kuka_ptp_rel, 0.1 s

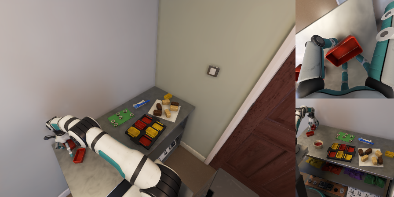R joints -15 71 49 0 54 97, 782 196 34, 11 2 -99, 16 -99 0, 70, tips 0 -43 147, 113 -37 129, 25 35 147, -25 35 147, -110 -36 131. Torso joints 727. Base. Camera 5 127 866, 55 -56 -62, -71 -70 0

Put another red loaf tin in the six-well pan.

PTP_REL {A1 0.00, A2 0.13, A3 -0.15, A4 0.00, A5 0.02, A6 0.00}
GRIP(56.1)
